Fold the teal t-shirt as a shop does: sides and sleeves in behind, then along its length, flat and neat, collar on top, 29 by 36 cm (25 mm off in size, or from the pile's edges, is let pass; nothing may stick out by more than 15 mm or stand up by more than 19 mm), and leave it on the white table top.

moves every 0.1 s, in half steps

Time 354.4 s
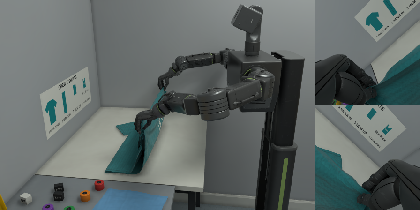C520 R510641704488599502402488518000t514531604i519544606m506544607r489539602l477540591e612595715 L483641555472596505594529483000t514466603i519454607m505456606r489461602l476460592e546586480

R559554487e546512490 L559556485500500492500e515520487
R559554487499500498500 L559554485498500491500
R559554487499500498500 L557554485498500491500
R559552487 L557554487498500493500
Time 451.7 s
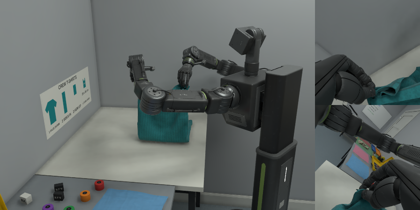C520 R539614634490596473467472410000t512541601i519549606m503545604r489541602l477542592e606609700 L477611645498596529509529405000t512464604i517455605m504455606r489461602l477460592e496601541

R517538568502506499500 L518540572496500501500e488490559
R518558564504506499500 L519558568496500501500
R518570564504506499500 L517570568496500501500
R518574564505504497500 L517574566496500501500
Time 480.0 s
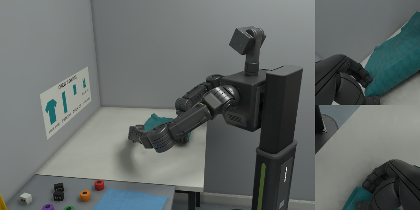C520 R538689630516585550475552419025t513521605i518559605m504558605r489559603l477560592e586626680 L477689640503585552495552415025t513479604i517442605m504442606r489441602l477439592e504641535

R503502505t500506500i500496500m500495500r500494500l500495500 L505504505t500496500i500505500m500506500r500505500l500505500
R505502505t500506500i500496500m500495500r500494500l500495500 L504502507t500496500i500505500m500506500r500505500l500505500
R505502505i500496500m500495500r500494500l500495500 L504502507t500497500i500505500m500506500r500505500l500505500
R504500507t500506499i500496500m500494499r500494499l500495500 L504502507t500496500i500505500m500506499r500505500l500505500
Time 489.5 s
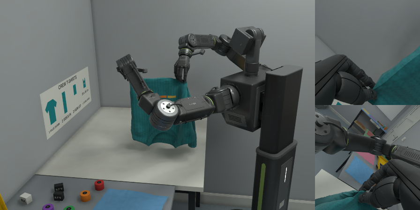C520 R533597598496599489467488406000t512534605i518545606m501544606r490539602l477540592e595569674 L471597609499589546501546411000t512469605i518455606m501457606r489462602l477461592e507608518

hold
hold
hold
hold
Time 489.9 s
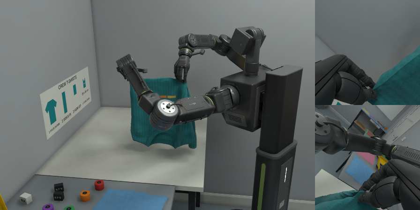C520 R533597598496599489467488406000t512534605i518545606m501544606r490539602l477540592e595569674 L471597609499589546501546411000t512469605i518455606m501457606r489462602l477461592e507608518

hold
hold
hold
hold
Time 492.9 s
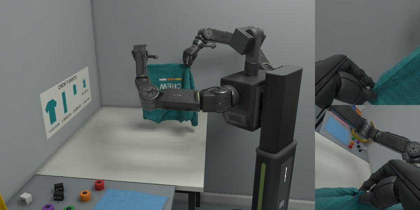C520 R546595667476597504432486428000t512535605i518545606m501544606r489539603l477540592e638575703 L484595679500588548501548412000t512469605i518455606m501457606r489462602l477461592e493609574

R527500601505516505500 L527500603
R527502601505516503500 L525500603502498500500
R527502603507516504500 L525500603
R525502603507516506500 L525500603504496501500
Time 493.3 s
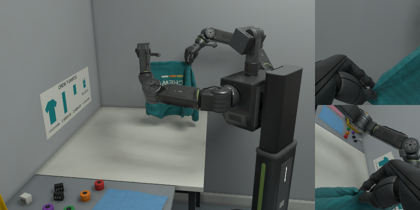C520 R549595682474596507427485433000t512535605i518545606m501544606r489539603l477540592e645579705 L487595693500588548502548412000t512469605i518455606m501457606r489462602l477461592e497607589

R525502603507516506500e531518507 L525502601
R526502599505516505500 L526504599
R525502592505514503500 L522502590
R522502581505512503500 L520502579
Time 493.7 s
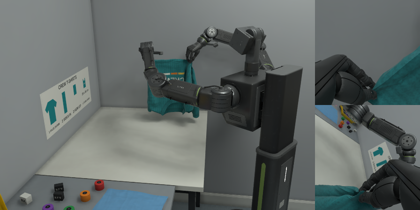C520 R552596700472595513422485440000t512535605i518545606m501544606r489539603l477540592e650582706 L491596712499587549503549413000t512469605i518455606m501457607r489462602l477461592e504604604

R518502564505510503500 L516502563
R512502544503508503500 L512502546
R506508518502504500500 L506508518
R499516494502500499500 L499516494
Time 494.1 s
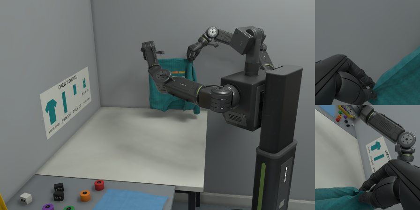C520 R554597708471595515420485442000t512535605i518545606m501544606r489539603l477540592e652584707 L492597719499587549503549413000t512469605i518455606m501457606r489462602l477461592e510601612

R494526472503496495500 L493528470
R490538454502492492500e489502502 L488538454
R488550439502488490500e485500501 L487550441500502500500e453546439
R486560431503486488500 L488562431500504500500e450550426
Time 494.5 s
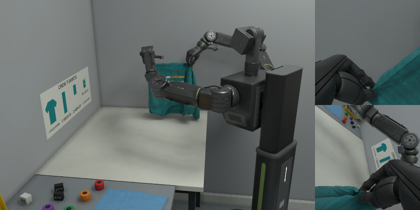C520 R552603701474595515422489438000t512535605i518545606m501544606r489539603l477540592e651584707 L491603713498587550503550413000t512469605i518455606m501457607r489462602l477461592e505607606

R485566424503484488500 L487568425e455556421
R485568424503484488500 L486572421500504500500e458554418
R484570422501484488500 L484572420500504500500e466558420
R486570423501484488500 L486572421e471552417
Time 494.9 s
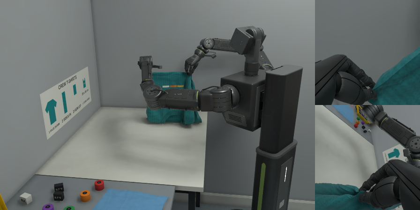C520 R550613691479597515427494432000t512535605i518545606m501544606r489539603l477540592e648585707 L489613703499587550501550413000t512469605i518455606m501457607r489462602l477461592e498615592

R485570424501484488500 L486572423498504500500
R485570424503484488500 L486572423498504500500
R485570424503484488500 L486574423498504500500
R485572424503484486500 L486574423500504500500
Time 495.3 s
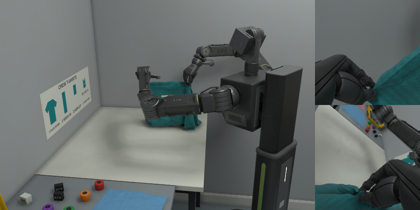C520 R548626678485598515434501425000t512535605i518545606m501544606r490539602l477540592e641586708 L486626689500587550499550413000t512469605i518455606m501457607r489462602l477461592e495623579

R485572424501482486500e439506496 L486574423500504500500
R485572424501484488500 L486572423500504500500
R487572425503484488500 L488572423498504500500
R487570425505484487500 L488572423498504500500
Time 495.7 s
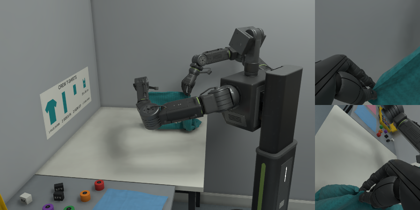C520 R545638666491598515441507420000t512535605i518545606m501544606r490538602l477540592e631587706 L484638678500587550498550413000t512469605i518455606m501457607r489462602l477461592e494629566

R487572425508484485500 L488572423
R485572424510484486500 L488574421
R485572424510486484500e413502469 L486572421500504498500
R486570423512486484500 L488572423
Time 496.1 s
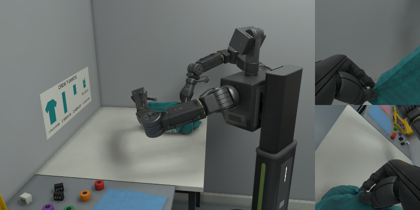C520 R543650654498598520449516415000t512535605i518545606m501544606r490538602l477540592e619588703 L482650665502587550497550413000t512469605i518455606m501457607r489462602l477461592e496633554

R486570423512486484500 L488572423
R485570424512486484500 L488572423
R485572426510486484500 L487572425498502501500
R487574427512486484500 L487572427
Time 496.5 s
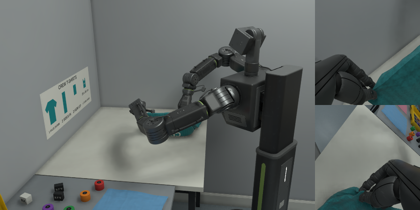C520 R541661642505596526458526413000t512535605i518545606m501544606r490538602l477540592e604589695 L480661653502587550496550414000t512469605i518455606m501457607r489462602l477461592e499635542

R487574427512486484500e414528440 L488574429
R488576429512486484500e418530437 L488574429500502500500
R488578431512486486500e424552441 L490576432
R489578436513488489500e433576447 L489578436500502500500
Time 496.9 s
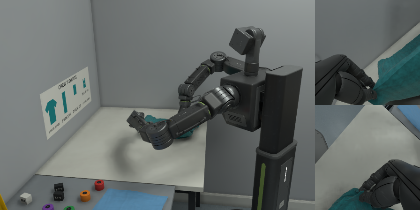C520 R539672632511594533466535412000t512535605i518545606m501544606r490538602l477540592e591595685 L478672643503587550495550414000t512469605i518455606m501457607r489462602l477461592e503637534

R491574442512490493500e445582454 L491574444
R493566451512494495500e456582459 L493566453
R495554462509494496500e471566468 L495554462
R497540470507496498500e477552474 L497540470
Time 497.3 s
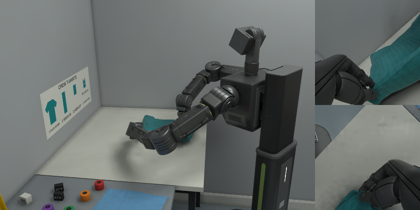C520 R537684624513591540472542414000t512536605i518545606m501544606r490538602l477540592e583607678 L476684635503587550495550414000t512469605i518455606m501457607r489462602l477461592e506641530

R500524482 L498524483
L500512492
R503504497
hold
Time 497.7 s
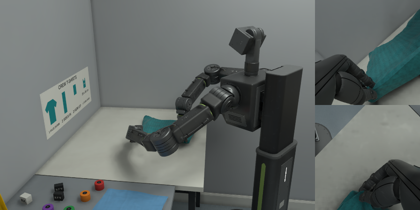C520 R537686622513590541473543414000t512536605i518545606m501544606r490538602l477540592e582611676 L476687633503587550495550413000t512469605i518455606m501457607r489462602l477461592e508642530

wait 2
Ri497479490
Rt504527485i498484493m503493496r499504501l499503500 Lt504471485i498518492m503509495r500496501l499496501
Rt502506496i499501499m502504499r499514501l497513502 Lt502490495i499502498m502496498r498486501l497486502
Rt500484500i499516500m501513500r499522500l499522501 Lt501511499i500487499m502484499r499476502l499476501
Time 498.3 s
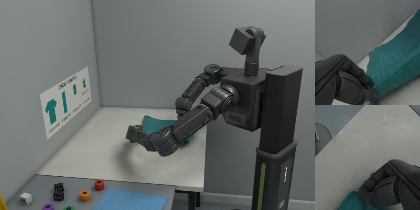C520 R537687622513590541473543414000t512535604i518548606m502547606r489546603l475547593e582611676 L476687633503587550495550413002t512468604i518453606m502453606r488454603l475453593e508642530

Rt500479501m501514500r499523501l501521500 Lt500517500i500483499m501485499r500480499l500481500
Rt500477500i499517498m502514499r501513499 Lt500520500i500482498m501487499r501488499l502489499
Rt500488500i500508499m501510500r501506499l502507498 Lt500511500i500490499m501492499r502495498l502494498
Rt500497499i500503499m500505499l501503499 Lt500504500i500497500m500495500
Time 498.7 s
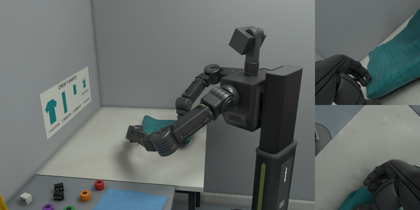C520 R537687622513590541473543414037t513514604i517564605m504563605r489563602l477564592e582611676 L476687633503587550495550413036t513485604i518436605m504438605r489438602l476436592e508642530

Rt500501500m500502500 Lt500500501
Ri500499500 Lr500499500
Lt500499500i500501500
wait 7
R500488490e499510498 L502488490
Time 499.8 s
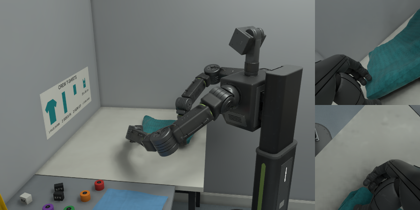C520 R537687622513590541473543414036t513515604i518563605m504564605r489563602l477565592e582611676 L476687633503587550495550413035t513485604i518437605m503436605r490437602l477434592e508642530

R499476479e496514493 L501476480
R498462473e496520493 L498460475
R499448477500500502500e499518498 L497446479498500500500
R506432501495502503500e515512522 L499430504496498501500
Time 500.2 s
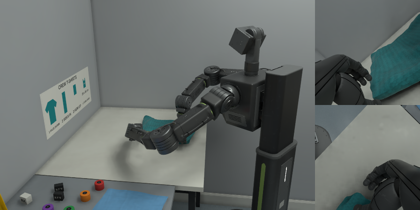C520 R537682618513590541473543414036t513515604i518563605m504564605r489564602l477565592e581613676 L475682630503587549495550413035t513485604i518437605m503436605r490437602l477434592e507638527

R514420534491504504500 L502418535494498501500
R525418566488504505500e555470571 L508418568492496500500e483482519
R532426588486504505500e570454578 L511426591490496500500e466488566
R535448595486504505500e578466578 L515446600489496502500
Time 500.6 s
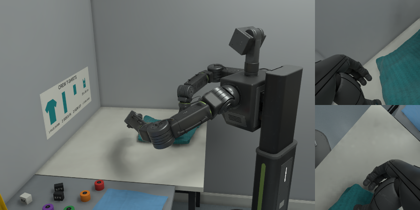C520 R539670626511593536470537412036t513515604i518563605m504564605r489564602l477565592e589610686 L476670638502589546496546411035t513485604i518437605m503436605r490437602l477434592e503633531

R535470595486504505500e581488573 L514468602489494502500
R535488595485504505500e585508568 L515484598489494502500
R535496595485504505500e586516562 L515492598489492502500e487512563
R536498599486504505500 L517494599489492502500e485516597
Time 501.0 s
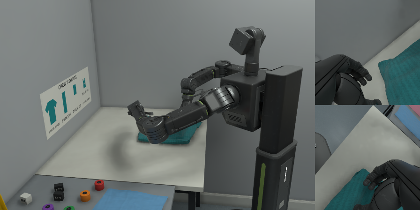C520 R544666641509596527468529410036t513515604i518563605m504564605r489564602l477565592e602609698 L477666654501592540499540408035t513485604i518437605m503436605r490437602l477434592e498635545

R536500599486504505500 L519496601489494502500
R537502603486504505500 L519498601490494500500
R536504605486504505500 L518502603490494500500
R537504610486504507500 L520504604489492502500
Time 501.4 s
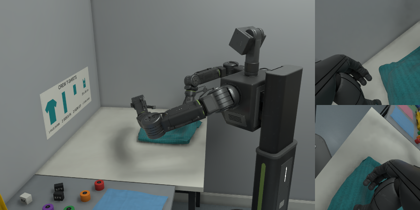C520 R549666657507598519465521409036t513515604i518563605m504564605r489564602l477565592e616613706 L479667670500594535502535406035t513485604i518437605m503436605r490437602l477434592e497637561

R537506612486504507500 L522504606489492502500
R538508614486504507500e577518521 L523506608491492502500
R538510616486504505500 L523508608491494502500
R535512609486504505500 L523510600492494500500e528488614
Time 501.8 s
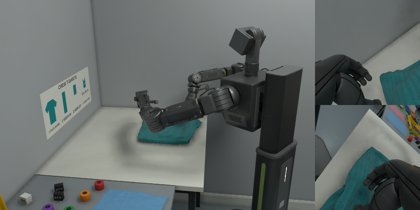C520 R554668676504599511462512408036t513515604i518563605m504564605r489564602l477565592e630616710 L481668687499596529506529404035t513485604i518437605m503436605r490437602l477434592e498638580

R532510596489504503500 L520508589492494500500e533486603
R526508578491502504500 L518508572494496501500e532486588
R521508559 L514508553
R514504536 L509506531498498501500
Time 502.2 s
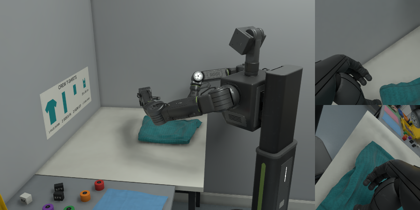C520 R558669690502600505461505408036t513515604i518563605m504564605r489564602l477565592e637618711 L484669700498597525508525403035t513485604i518437605m503436605r490437602l477434592e503636594

hold
hold
L502498500
hold
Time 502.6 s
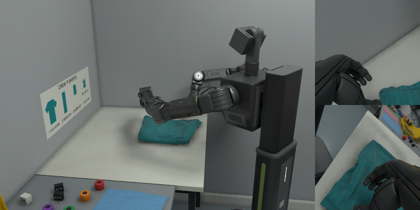C520 R558670692502600505461505408036t513515604i518563605m504564605r489564602l477565592e638618711 L484670702498597524509524403035t513485604i518437605m503436605r490437602l477434592e504635596

hold
hold
hold
R499498496 L501498496
L499498494
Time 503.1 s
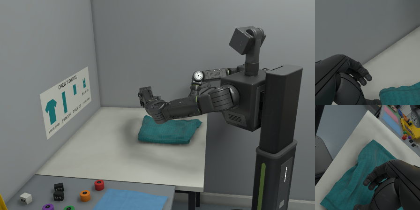C520 R558670692502600505461505408036t513515604i518563605m504564605r489564602l477565592e638618711 L484670702498597524509524403035t513485604i518437605m503436605r490437602l477434592e504635597

hold
hold
R500500498
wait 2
R504504499500502502500t500498500i500502500m500502500r500503500l500503500 L502504500t500499500m500501500l500501500
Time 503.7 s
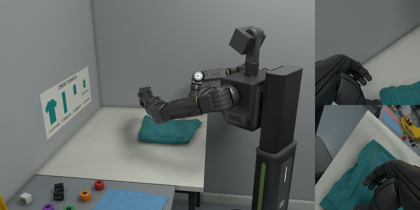C520 R558670692502600505461505408036t513515604i518563605m504564605r489564602l477565592e637618711 L484670702498597524509524403035t513485604i518437605m503436605r490437602l477434592e504636596

R508510502498504501500 L503510505498500500500
R513518505498506501500t500498500r500502500l500502500 L503518511496498499500
R517526506498506501500 L503526515494496499500
R520534509498508501500 L502534517494496501500
